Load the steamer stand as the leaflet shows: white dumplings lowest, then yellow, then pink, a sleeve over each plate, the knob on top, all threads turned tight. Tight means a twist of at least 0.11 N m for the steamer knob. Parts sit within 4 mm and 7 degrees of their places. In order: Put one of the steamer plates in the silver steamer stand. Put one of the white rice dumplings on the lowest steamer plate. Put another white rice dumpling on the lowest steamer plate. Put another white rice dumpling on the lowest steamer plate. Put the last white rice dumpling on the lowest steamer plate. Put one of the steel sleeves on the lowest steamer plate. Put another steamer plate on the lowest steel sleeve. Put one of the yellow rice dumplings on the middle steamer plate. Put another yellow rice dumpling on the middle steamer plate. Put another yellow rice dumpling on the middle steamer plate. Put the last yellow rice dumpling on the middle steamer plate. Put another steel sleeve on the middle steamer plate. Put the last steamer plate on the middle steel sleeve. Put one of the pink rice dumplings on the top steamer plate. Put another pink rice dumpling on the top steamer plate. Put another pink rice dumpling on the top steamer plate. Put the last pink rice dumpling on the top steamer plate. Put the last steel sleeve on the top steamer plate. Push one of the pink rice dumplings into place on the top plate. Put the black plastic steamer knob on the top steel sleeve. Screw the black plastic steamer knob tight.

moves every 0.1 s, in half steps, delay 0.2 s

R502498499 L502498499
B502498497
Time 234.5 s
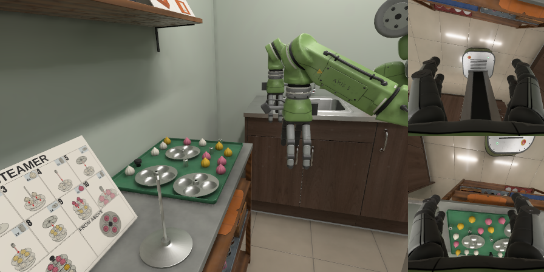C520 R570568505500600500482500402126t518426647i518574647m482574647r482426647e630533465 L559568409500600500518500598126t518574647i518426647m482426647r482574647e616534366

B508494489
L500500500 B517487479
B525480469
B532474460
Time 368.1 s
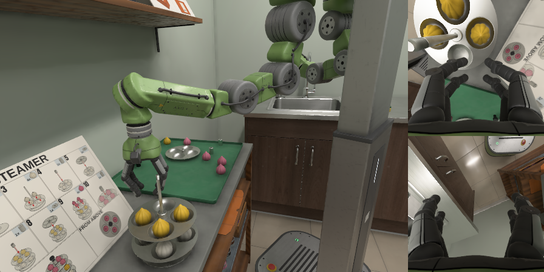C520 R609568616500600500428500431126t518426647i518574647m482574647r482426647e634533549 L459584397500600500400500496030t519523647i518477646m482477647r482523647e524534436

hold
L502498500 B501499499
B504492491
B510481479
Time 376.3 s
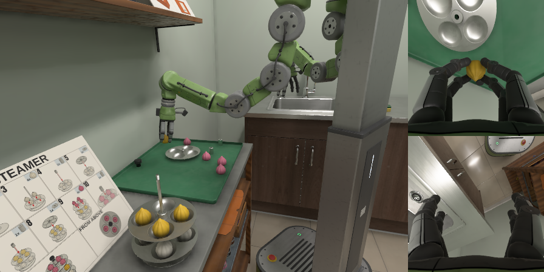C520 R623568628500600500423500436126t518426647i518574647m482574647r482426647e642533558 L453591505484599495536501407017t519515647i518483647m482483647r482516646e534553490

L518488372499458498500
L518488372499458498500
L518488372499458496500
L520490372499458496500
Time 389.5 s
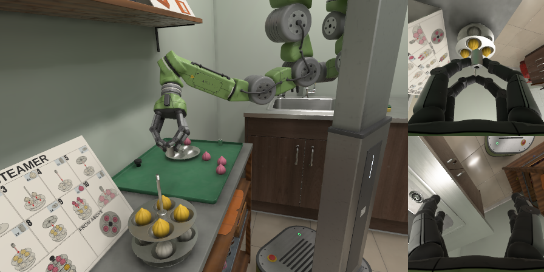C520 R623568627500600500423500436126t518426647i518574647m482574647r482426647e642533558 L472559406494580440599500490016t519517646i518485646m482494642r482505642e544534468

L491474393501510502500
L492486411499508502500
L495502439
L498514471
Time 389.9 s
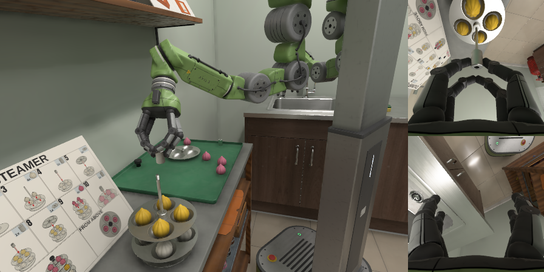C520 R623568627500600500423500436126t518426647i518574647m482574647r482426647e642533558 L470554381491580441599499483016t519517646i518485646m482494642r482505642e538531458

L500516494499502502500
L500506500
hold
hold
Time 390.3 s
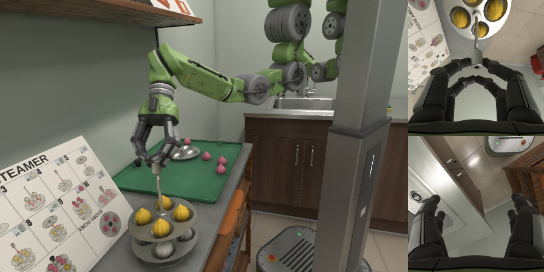C520 R623568627500600500423500436126t518426647i518574647m482574647r482426647e642533558 L470557379489580441598500482016t519517646i518485646m482494642r482505642e537532456

hold
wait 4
L502498501
L505498503
hold
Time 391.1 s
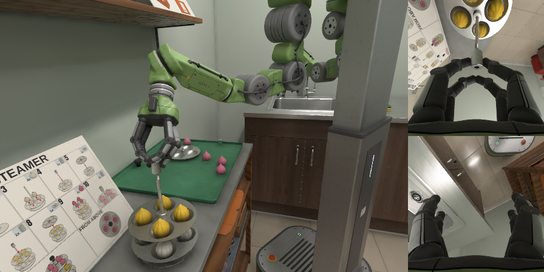C520 R623568627500600500423500436126t518426647i518574647m482574647r482426647e642533558 L469557379489580441598500482016t519517646i518485646m482494642r482505642e537532456

hold
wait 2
L502502499
L502506499
L502510499
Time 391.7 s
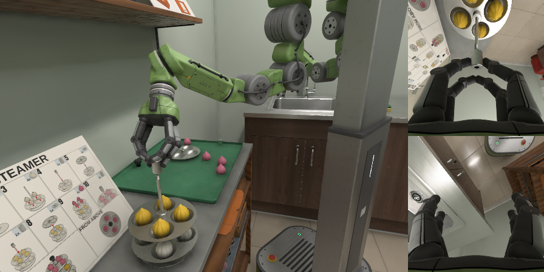C520 R623568627500600500423500436126t518426647i518574647m482574647r482426647e642533558 L470557380489580441598500482016t519517646i518485646m482494642r482505642e538533456

L502510499
L504510499
L504508499
hold
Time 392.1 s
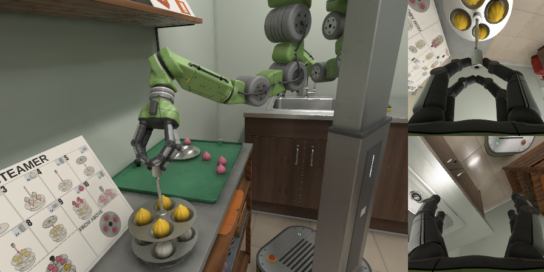C520 R623568627500600500423500436126t518426647i518574647m482574647r482426647e642533558 L470559380489580441598500482016t519517646i518485646m482494642r482505642e538534456

hold
L502500501
L502512501
L502528499
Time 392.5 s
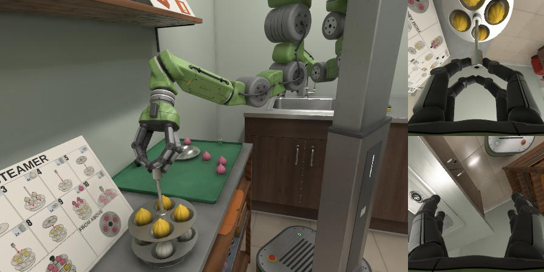C520 R623568627500600500423500436126t518426647i518574647m482574647r482426647e642533558 L470561380489580441598500482016t519517646i518485646m482494642r482505642e538534457

L502548499
L502566499e510520506
L504574499e510522507
L504572501e508522506
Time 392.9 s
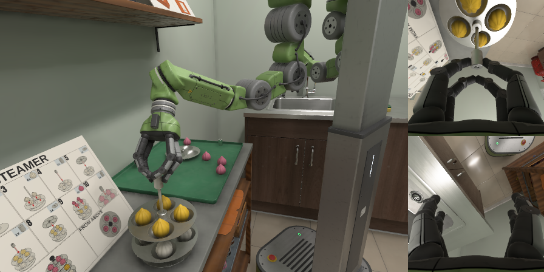C520 R623568627500600500423500436126t518426647i518574647m482574647r482426647e642533558 L470571379489580441598500483016t519517646i518485646m482494642r482505642e539538457

L504554501
L502532501
L502512499
hold
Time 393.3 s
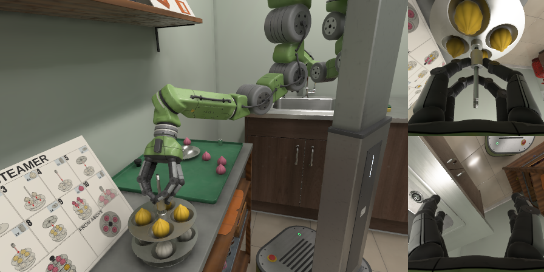C520 R623568627500600500423500436126t518426647i518574647m482574647r482426647e642533558 L470583380489580441598500483016t519517646i518485646m482494642r482505642e541541458

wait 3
Lt500491497i500512496m500507497r500493497
Lt500501500i500501500m500501500r500499500
Li500499500m500499500r500501500
Lt500501500i500499500m500498500r500502500
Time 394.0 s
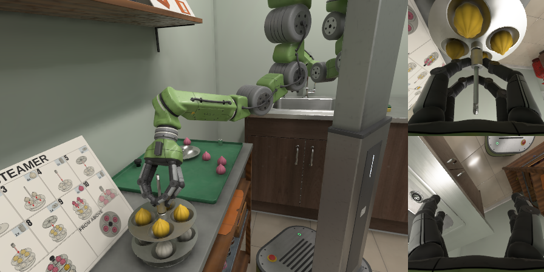C520 R623568627500600500423500436126t518426647i518574647m482574647r482426647e642533558 L470583379489580441598500482018t519518646i518484646m482494643r482506643e541542458

Lt500501500i500498500
Lt500502500i500498500m500498500r500502500
Lt500508500i500493500m500489502r500512502
Lt500506500m500486503r500514503
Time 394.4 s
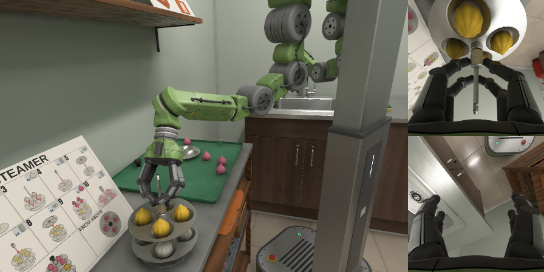C520 R623568627500600500423500436126t518426647i518574647m482574647r482426647e642533558 L470583379489580441598500482022t519520646i518482647m482492643r482508643e541542458

Lt500503500m500487503r500514503
Lm500491502
L505490509r500505501
L506472523i500499500
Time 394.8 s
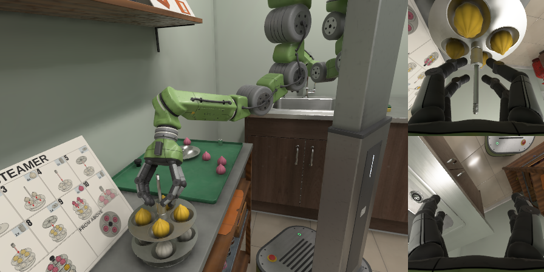C520 R623568627500600500423500436126t518426647i518574647m482574647r482426647e642533558 L470583380489580441598500482033t519525647i518476647m482477646r482523646e541542458

L509454539
L513440553r500501500
L511448563
L505470571501502498500
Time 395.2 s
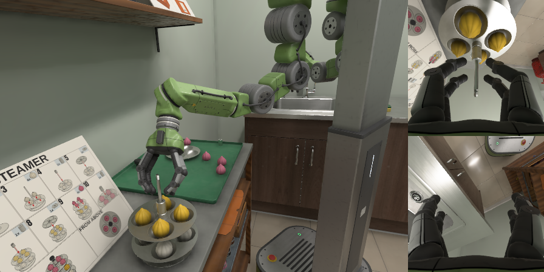C520 R623568627500600500423500436126t518426647i518574647m482574647r482426647e642533558 L471575388489580441598501482034t519525647i518475647m482476646r482524646e544540462

L497492586
L492508604502504499500
L491516617500506500500
L492520619500506500500
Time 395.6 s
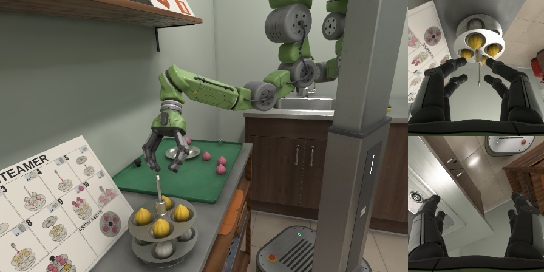C520 R623568627500600500423500436126t518426647i518574647m482574647r482426647e642533558 L470572407488580441598500480034t519525647i518475647m482476646r482525646e548541469

L492522621502506499500
L494524618502506499500e516502527
L494526618502506499500e511500524
L494528618502508499500e506502523
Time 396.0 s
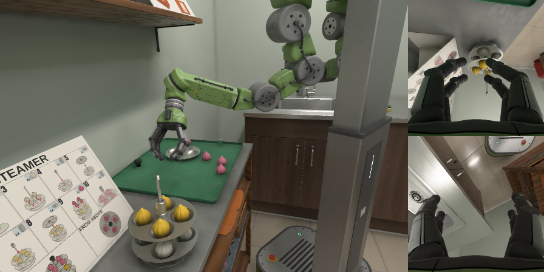C520 R623568627500600500423500436126t518426647i518574647m482574647r482426647e642533558 L468576433485580442597500475034t519525647i518475647m482476646r482525646e553542476

L496528619502510499500e504504522
L498526619502510499500e500504523
L500524618502512499500e496504524
L500524618500512500500e492504525
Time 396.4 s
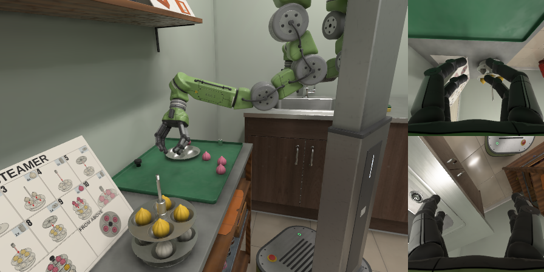C520 R623568627500600500423500436126t518426647i518574647m482574647r482426647e642533558 L467583463481580443595500468034t519525647i518475647m482476646r482525646e553543481

L500526620500512500500e487502529
L500526618502512499500e484500532
L502526620502514499500
L502526618502514499500
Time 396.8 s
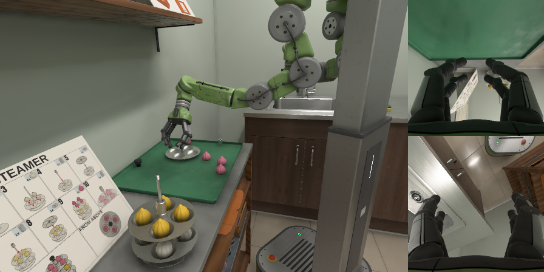C520 R623568627500600500423500436126t518426647i518574647m482574647r482426647e642533558 L467588486477580444592500461034t519525647i518475647m482476646r482525646e551543488

L502526620502514501500
L502528620502514501500
L502530612502512499500
L502530597502512499500
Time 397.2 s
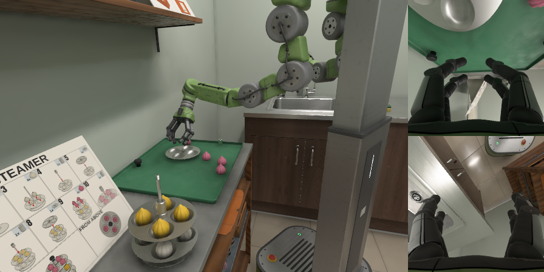C520 R623568627500600500423500436126t518426647i518574647m482574647r482426647e642533558 L467595516470580447587500451034t519525647i518475647m482476646r482525646e546544498

L502528572502510499500
L503526539
L501518512
L500508500
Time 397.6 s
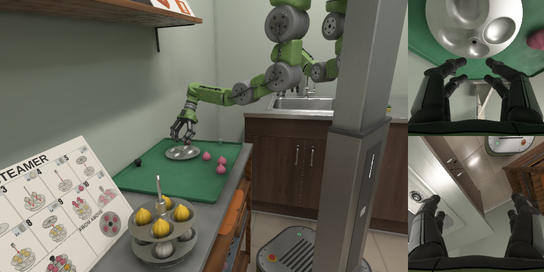C520 R623568628500600500423500436126t518426647i518574647m482574647r482426647e643533558 L467600529468580448585499447034t519525647i518475647m482476646r482525646e542544507

hold
hold
hold
hold
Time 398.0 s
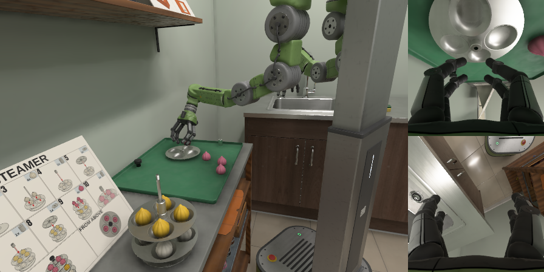C520 R623568627500600500423500436126t518426647i518574647m482574647r482426647e643533558 L467601529468580449584500446034t519525647i518475647m482476646r482525646e542544507

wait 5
L499500498
hold
hold
L501498498
L501502498
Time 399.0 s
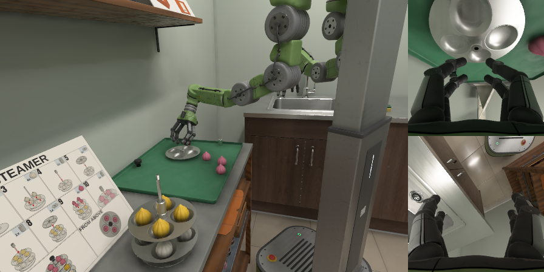C520 R623568627500600500423500436126t518426647i518574647m482574647r482426647e643533558 L467602529468580449584500446034t519525647i518475647m482476646r482525646e542544507

L501518498
L501536498
L500538500
L500530500
L502516499
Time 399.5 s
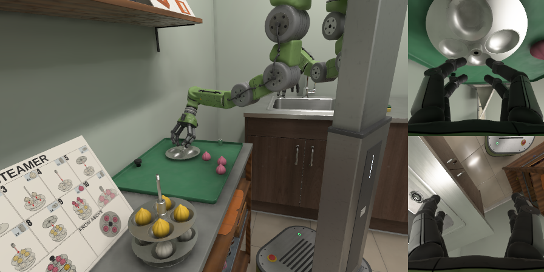C520 R623568627500600500423500436126t518426647i518574647m482574647r482426647e643533558 L467607528468580449584499446034t519525647i518475647m482476646r482525646e541546507

hold
hold
L501498498
hold
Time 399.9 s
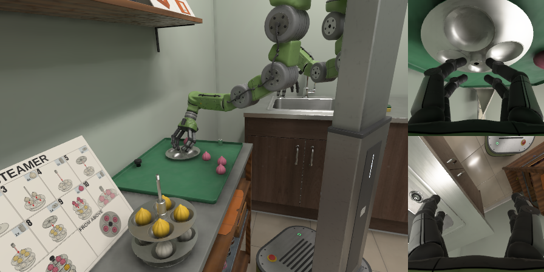C520 R623568627500600500423500436126t518426647i518574647m482574647r482426647e643533558 L467610529468580449584500446034t519525647i518475647m482476646r482525646e541547507

hold
hold
Lt500495500i500506500m500505500r500495500
Lt500489500i500511500m500510500r500489500
Lt500497499i500505499m500505499r500495499
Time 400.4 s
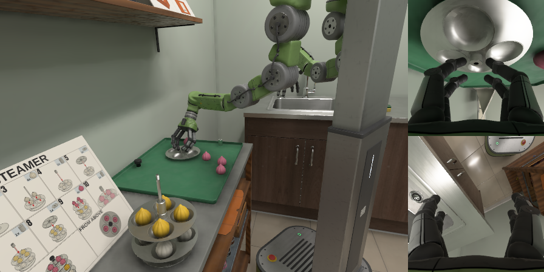C520 R623568627500600500423500436126t518426647i518574647m482574647r482426647e642533558 L467610529468580449584500446029t519522647i518477647m482477646r482523647e541547507

Lt500490497i500516495m500515495r500484495
Lt500483492i500525488m500524489r500476489
Lt500478490i500530485m500528486r500472486
L499484498m500519490r500481490
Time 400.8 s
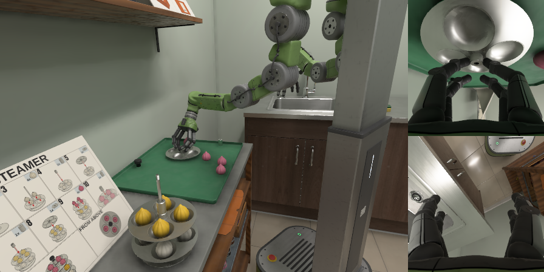C520 R623568627500600500423500436126t518426647i518574647m482574647r482426647e643533558 L467610529468580449584500446019t519518646i518483646m482492642r482508642e541547507

L499462498t500478490i500530485m500518491r500482491
L501444498
L502434491
L502436470500498500500r500482490
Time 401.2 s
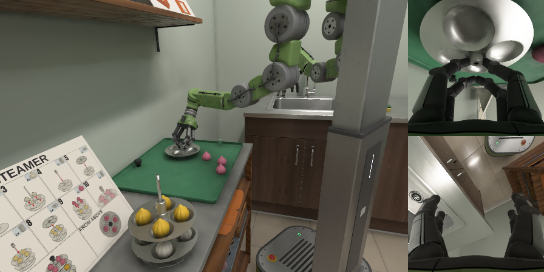C520 R623568627500600500423500436126t518426647i518574647m482574647r482426647e643533558 L467603529468580450584500446018t519516645i518483646m482495642r482505642e542545506

L500442440500494500500
L500448413498490501500
L499450392498488501500
L499452384498488501500
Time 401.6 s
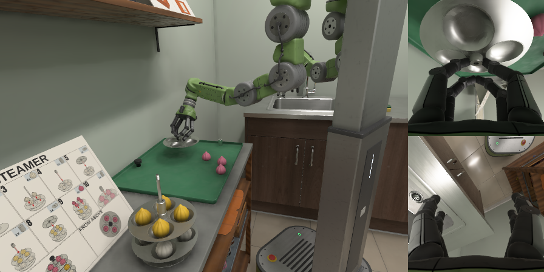C520 R623568627500600500423500436126t518426647i518574647m482574647r482426647e643533558 L467591517469580449586500449018t519516645i518483646m482495642r482505642e545544499

L498454382498488501500
L498456382498488501500
L500458382498486501500
L500460380498486499500
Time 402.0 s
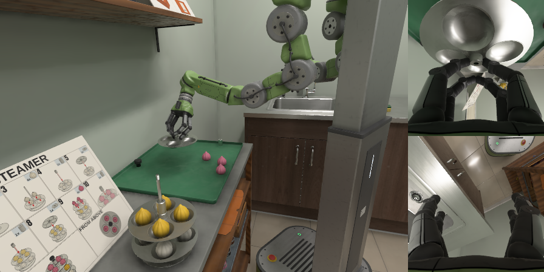C520 R623568627500600500423500436126t518426647i518574647m482574647r482426647e642533558 L466581491474580446590501457018t519516645i518483646m482495642r482505642e550543489

L500460380498488499500
L502458381498488501500
L502458381498488501500
L503458379500490500500
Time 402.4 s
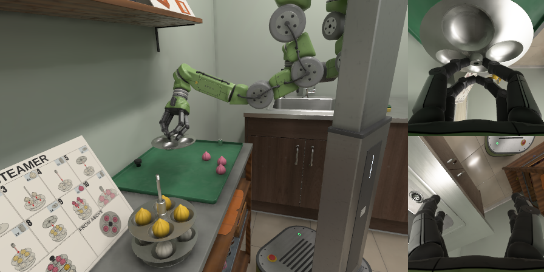C520 R623568627500600500423500436126t518426647i518574647m482574647r482426647e642533558 L466571462480580444594500466018t519516645i518483646m482495642r482505642e552542483

L503458379500490500500
L504460381498490501500
L504460381498490501500
L506460380498492501500
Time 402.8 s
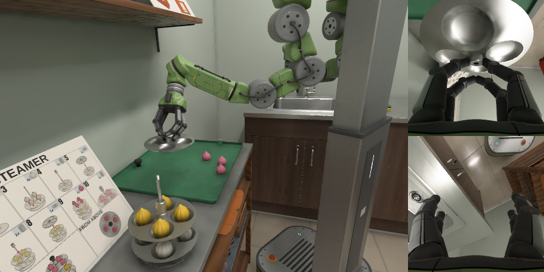C520 R623568627500600500423500436126t518426647i518574647m482574647r482426647e642533558 L467563440483580443596500472018t519516645i518483646m482495642r482505642e550540477

L506460380498492501500
L506464380498492501500
L508468379498492501500
L508474379500492500500
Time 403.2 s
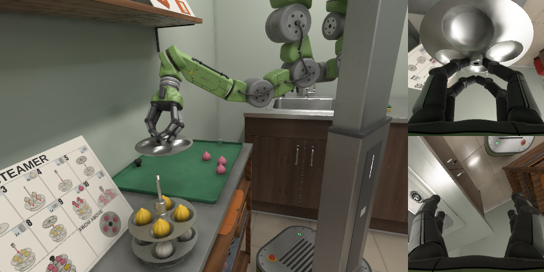C520 R623568627500600500423500436126t518426647i518574647m482574647r482426647e642533558 L468555413487580442598500478018t519516645i518483646m482495642r482505642e543537470

L508480379500492500500
L506490388499492502500
L506504409499494502500
L506514438
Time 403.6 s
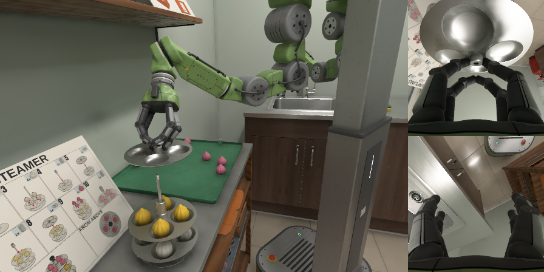C520 R623568627500600500423500436126t518426647i518574647m482574647r482426647e642533558 L469552385491580441599500485018t519516645i518483646m482495642r482505642e536534459

L505520472
L504518493498500501500
hold
L502500501
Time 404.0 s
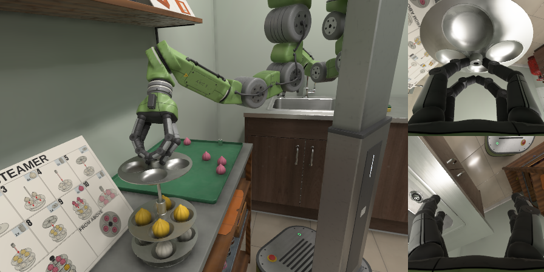C520 R623568627500600500423500436126t518426647i518574647m482574647r482426647e642533558 L470556379491580441599500486018t519516645i518483646m482495642r482505642e535535455

hold
hold
hold
hold
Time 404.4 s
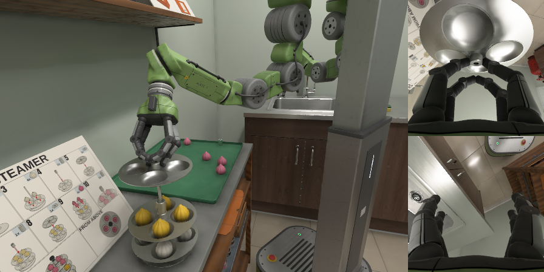C520 R623568627500600500423500436126t518426647i518574647m482574647r482426647e642533558 L470556379491580440599500486018t519516645i518483646m482495642r482505642e535535455

hold
hold
hold
L502496501
hold
L504496501
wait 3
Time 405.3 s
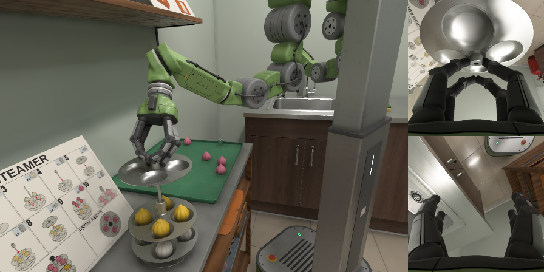C520 R623568627500600500423500436126t518426647i518574647m482574647r482426647e642533558 L470556379491580440599500486018t519516645i518483646m482495642r482505642e536535455

L504502501
L504506499
L504508499
L504506499
L504508501
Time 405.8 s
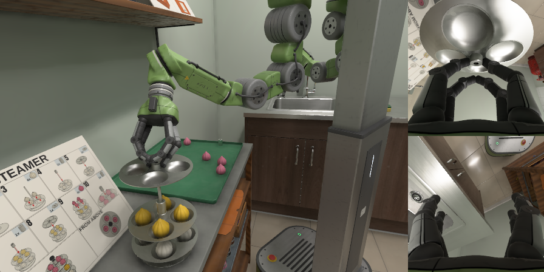C520 R623568627500600500423500436126t518426647i518574647m482574647r482426647e642533558 L470557379491580440599500485018t519516645i518483646m482495642r482505642e536536455

L502510501
L502510501
L502508499
L502504499
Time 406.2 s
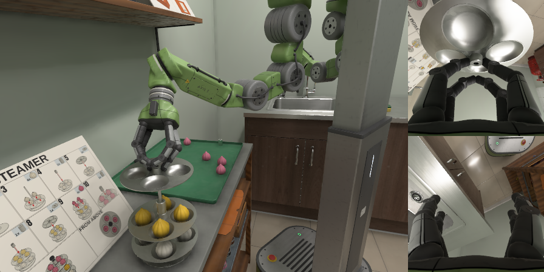C520 R623568627500600500423500436126t518426647i518574647m482574647r482426647e642533558 L470560379491580440599500486018t519516645i518483646m482495642r482505642e536537456

hold
L504498501
Le505476503
hold
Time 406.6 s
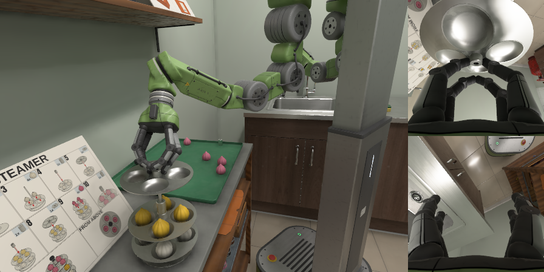C520 R623568627500600500423500436126t518426647i518574647m482574647r482426647e642533558 L470561379491580440599500485018t519516645i518483646m482495642r482505642e537537456

Le502478501
Le502480501
Le502480501
hold
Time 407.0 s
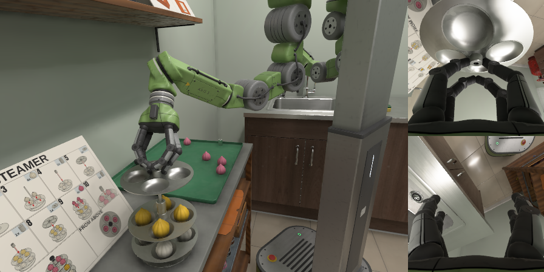C520 R623568627500600500423500436126t518426647i518574647m482574647r482426647e642533558 L470561379491580440599500486018t519516645i518483646m482495642r482505642e537537456

L502506501
L502520501
L502538499
L502552499500498500500
L504552501
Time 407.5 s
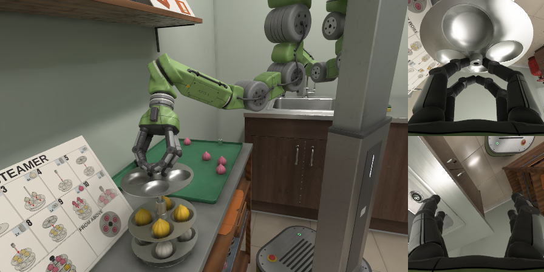C520 R623568627500600500423500436126t518426647i518574647m482574647r482426647e642533558 L470565379491580440599500486018t519516645i518483646m482495642r482505642e537539456

L504536501
L502518501
L502506501
hold
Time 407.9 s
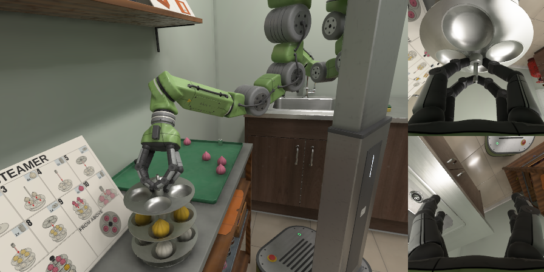C520 R623568627500600500423500436126t518426647i518574647m482574647r482426647e642533558 L470575379492580440599500486018t519516645i518483646m482495642r482505642e538542457

Li501531484
hold
Li501531484
Li501531484
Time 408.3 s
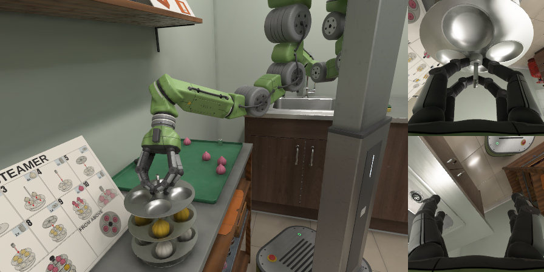C520 R623568627500600500423500436126t518426647i518574647m482574647r482426647e642533558 L470575379492580440599500486017t519516645i518483646m482495642r482505642e538542457

Li501531484
Lt499480491i501529486m500517491r500483490
Lt500490497i501515495m500508496r500491496
Lt501500500i500501500m500501500r500500501
Lt501501500i500499500m500499500r500501500
Lt500501500i500499500m500499500r500502500
Lt499501499i500498499m500498499r500502499
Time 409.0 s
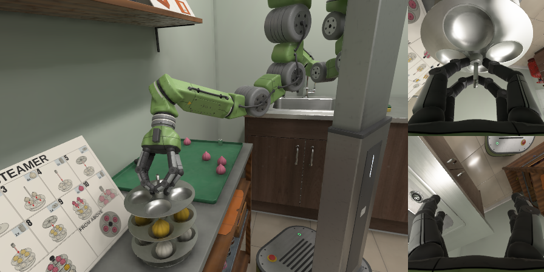C520 R623568627500600500423500436126t518426647i518574647m482574647r482426647e642533558 L470575379492580440599500486021t519518646i518482646m482493643r482507643e538542457

Lt499503500i500497500m500497500r500503500
Lt500507500i500493500m500488502r500512502
Li500495500m500486503r500514503
Lt500503500i500497500m500487503r500513503
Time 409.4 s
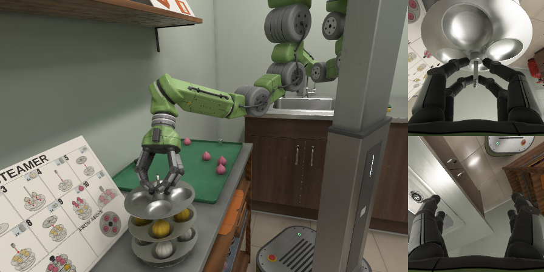C520 R623568627500600500423500436126t518426647i518574647m482574647r482426647e642533558 L470575379492580440599500486025t519520646i518479646m482491642r482509643e538542457

Lm500492502r500508502
L504490507
L506476521m500497501
L508456537r500502501
